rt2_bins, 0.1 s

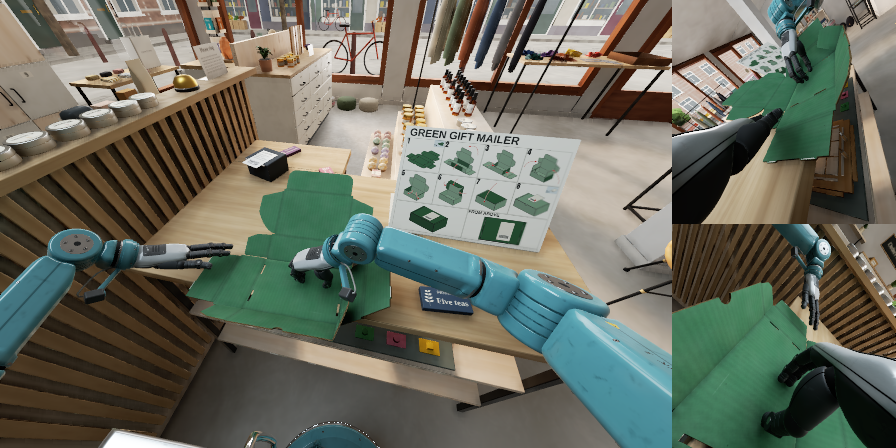R 445 107 837, 8 -1 -100, 17 98 1, 48, tips 15 15 124, 21 75 125, 4 81 125. L 433 418 821, 13 -17 -98, -60 77 -21, 30, tips 56 -103 74, 27 -143 97, 5 -153 102. Base. Head 8 45. Camera 162 11 1327, 70 10 -70, 14 -99 0

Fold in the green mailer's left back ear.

0 128 128 128 128 128 128 103 128 127 128 128 129 128 128 128 128 128 128 128 128 128 128 177 128 128 128 128 128 128 128 128 128 128 128 128 128 128
